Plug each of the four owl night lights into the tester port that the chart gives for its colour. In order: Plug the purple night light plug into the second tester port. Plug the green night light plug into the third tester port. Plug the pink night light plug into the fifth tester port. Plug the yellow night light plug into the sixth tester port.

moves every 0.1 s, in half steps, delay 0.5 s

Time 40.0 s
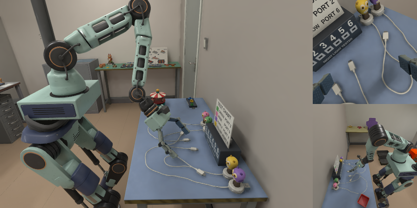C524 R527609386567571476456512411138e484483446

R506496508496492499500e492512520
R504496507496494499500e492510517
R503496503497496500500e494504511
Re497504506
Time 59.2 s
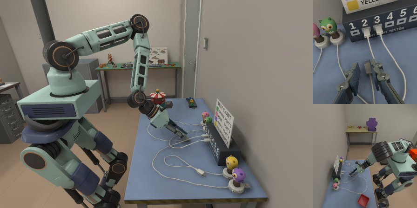C524 R531614409574567503504500400025e480497461

R500500497500500500475
R500500500
hold
hold
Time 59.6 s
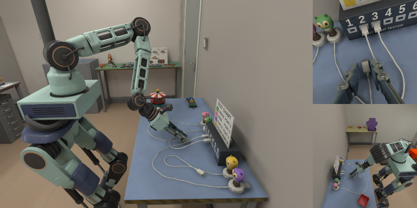C524 R531616408574567503504500400025e481501460

hold
hold
hold
hold
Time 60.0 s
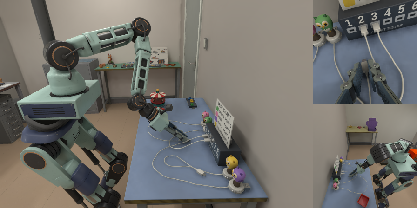C524 R531616408574567503504500400015e482501460

R499490516
R500476528
R503456520500502500500e476444507
R508444494e484434490
R515452453500504500500e508454463
R523470419500504500500
R527488406500504500500
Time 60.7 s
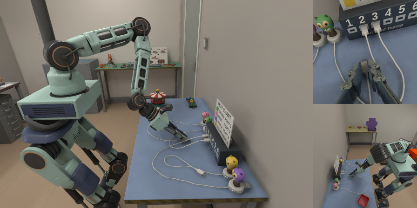C524 R531615409574567503504500400015e481500461

R530496406500504500500
R532504419500504500500
R535510433500504500500
R536516454
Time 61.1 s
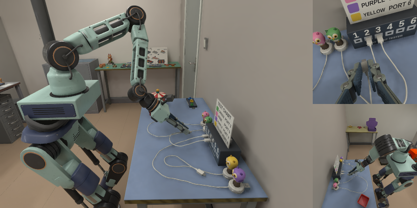C524 R533605407574567501502500400015e478488459

R535516473
R527514487
R518510496
R508506500
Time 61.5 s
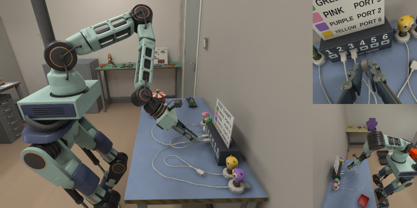C524 R539604388574567500500500400015e487490444

R504502501
hold
hold
R504500499
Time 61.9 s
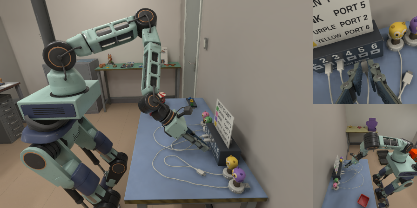C524 R547607381574567499499500400015e491494439

R507500499500502500500
R508500497
R508500500
R511500500
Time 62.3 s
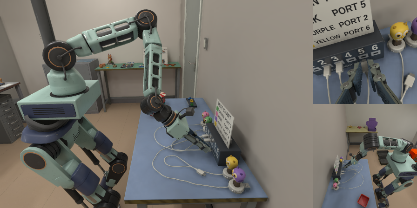C524 R548608381574567499499500400015e491495439

R513500501
R517500500
R523498500
hold
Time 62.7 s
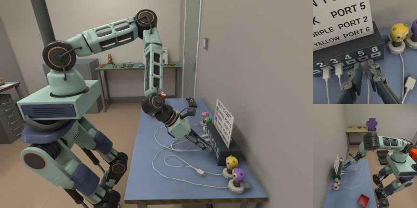C524 R550608380574567498498500400015e491495439

R514498500
hold
hold
R518500501
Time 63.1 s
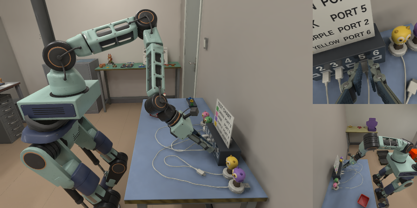C524 R552608380574567498498500400015e491495439

R521500501
R514500500
R506500500
R500498500
R497498500
R497498500
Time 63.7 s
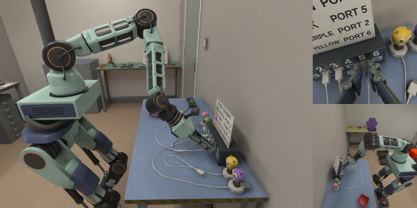C524 R552608380573568499498500400015e491495438

hold
R497498500
hold
R497498500499500499510
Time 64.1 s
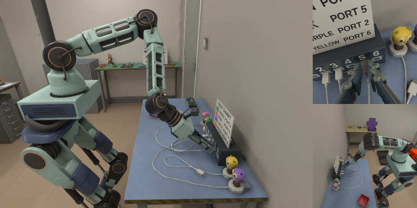C524 R552608380574568498498500400015e491495438

R497498500500500500504
R497500500500500500500
hold
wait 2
R489484497500504500500
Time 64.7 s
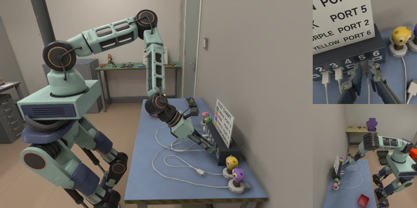C524 R552608380574567498498500400017e491495439

R476468493500508500511
R472466489500518500500
R473474485500528500500
R473480482499534499500
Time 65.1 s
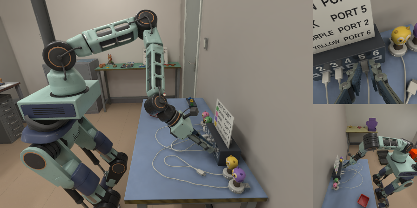C524 R552608380574567498498500400019e491495439

R474486480499534499500
R474490480500534500500
R477492480500534500500
R476496479499534499500
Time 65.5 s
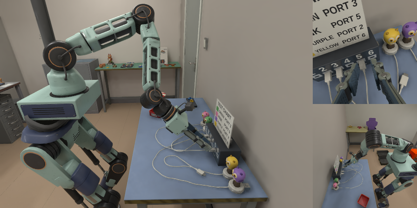C524 R547602378574567491488500401030e489490441

R476500476499534499500
R477504475499534499500
R479510476500532500500
R483520478499530501500e497522520
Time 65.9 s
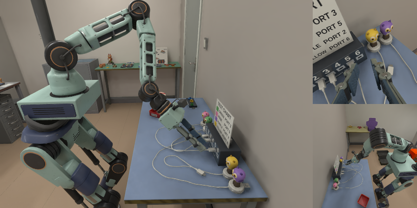C524 R541599374569567472463500407030e484485448

R490526479497526500500
R496520487499516499500
hold
hold
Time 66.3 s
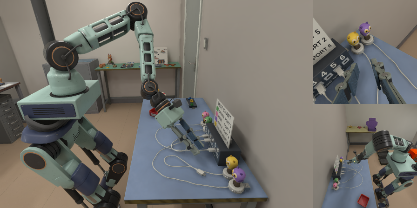C524 R536600369561566456441500420030e480486454

hold
R506512494500500500497
R510526487500502500500
R511536486
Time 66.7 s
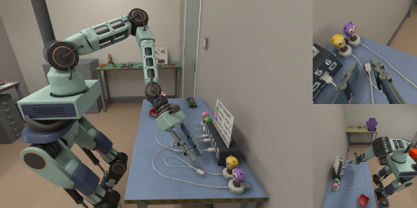C524 R534604365553566446429500430030e480492458

R511538489500502500500
R510534490
R506526491
R503518494
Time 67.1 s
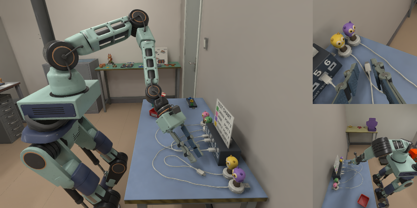C524 R535606365553566446429500430028e481493458

R504512499
hold
hold
R499500499500500500473
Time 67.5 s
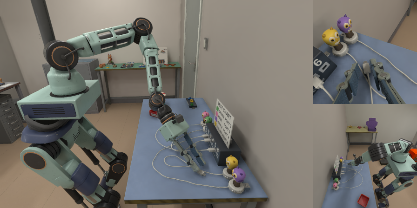C524 R537613362552566445428500431027e484501456

hold
hold
hold
hold
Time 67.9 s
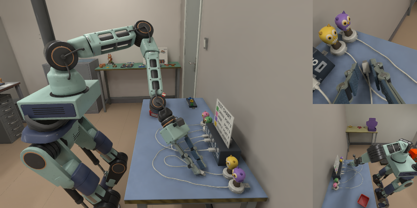C524 R538615362552566445428500431027e485504456

hold
R501486504500492500500
R503474506500484500500
R504472507501476501500
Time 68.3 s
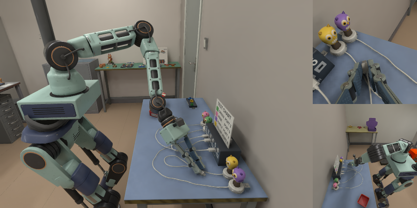C524 R538615361552566445428500431015e485504456

R507478510501470501500e511468466
R509484514500466500500e512478467
R509488514500466500500
R510490515500468500500
R510490515501466499500
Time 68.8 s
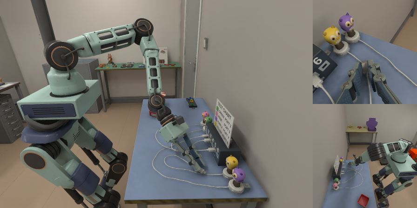C524 R538613362555565449432500427015e485501454

R510492515501466499500
R512496517500466500500
R514498517500466500500
R517498517500468500500
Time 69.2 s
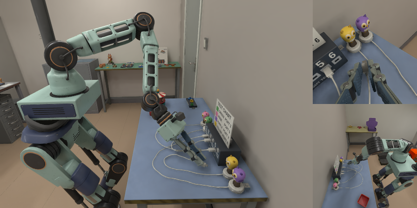C524 R540609365566566463451500413015e488496448

R520502517500472500500
R523504517500476500500
R521504510
R518504504501496499500
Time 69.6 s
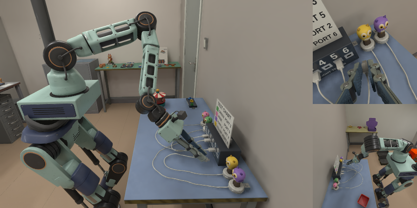C524 R542607368573566481475500403015e491497442

R510504501
hold
hold
R503498500
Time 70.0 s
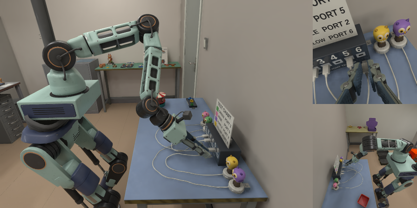C524 R546607372575566497496499400015e493500437

R507496499500498500500
R510496498
R510498498500498500500
R510500501
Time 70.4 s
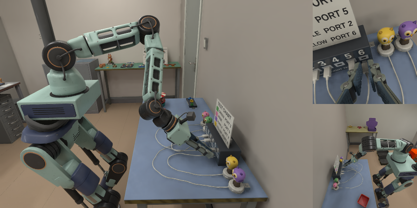C524 R549608373576565499498500400015e494500436

R511500500
R517500500
R521500501
R516500501
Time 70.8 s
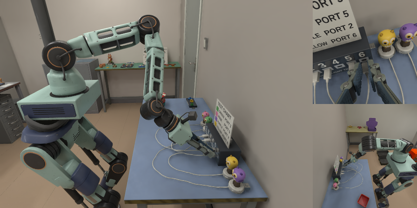C524 R550607372576565499499500400015e494500435

hold
hold
R517500500
R518500501
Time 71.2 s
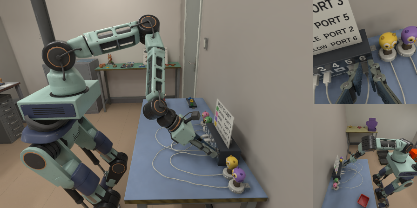C524 R552607372575566500500500400015e494500435

R516498501
R509498503
R503498503
R499498501
R499498501
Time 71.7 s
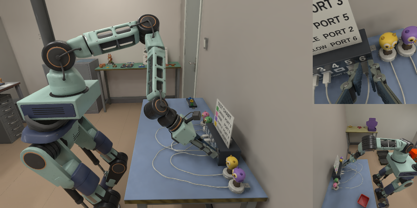C524 R553607372575566500500500400015e494500435

R499498501
R499498501500500500500
hold
hold
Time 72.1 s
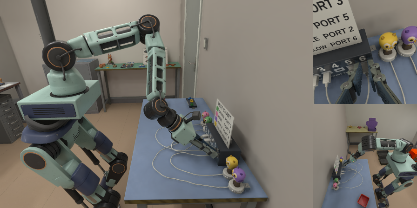C524 R552607372575566499499500400015e494500435

R497498500500500500510
R497498500500500500504
hold
hold
R497498500
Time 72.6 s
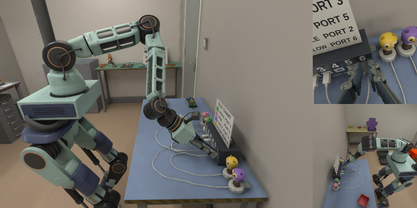C524 R552607372575566499499500400015e494500435

R489482500
R477462500500500500540
R460444500500500500540
R446434501500500500540
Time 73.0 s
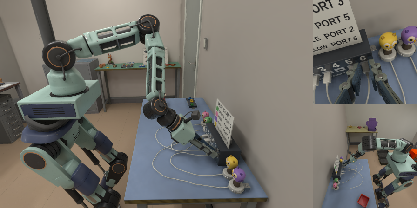C524 R552607373575566499499500400019e494500435

R443436501501498499534
R443442501
R450456499
R462466499500500500500
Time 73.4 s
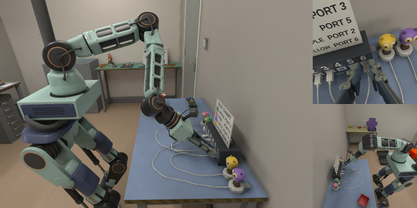C524 R550603373575566499499500400019e493496436

R480482500
hold
hold
hold
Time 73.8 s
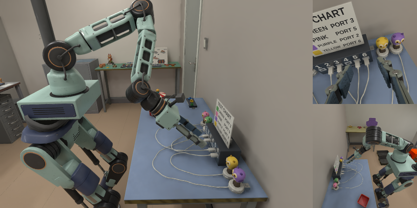C524 R537589372576565500500500400060e488484437

hold
hold
hold
hold
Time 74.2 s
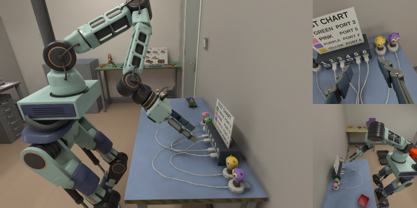C524 R532585373576565499499500400060e486480437

hold
hold
hold
hold
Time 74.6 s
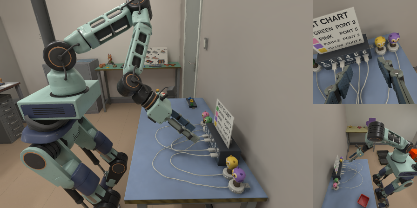C524 R532585372576565500500500400060e486480437

hold
hold
hold
hold
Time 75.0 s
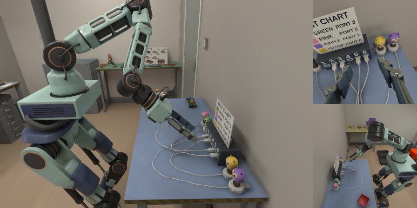C524 R532585372576565500500500400060e486480437

done
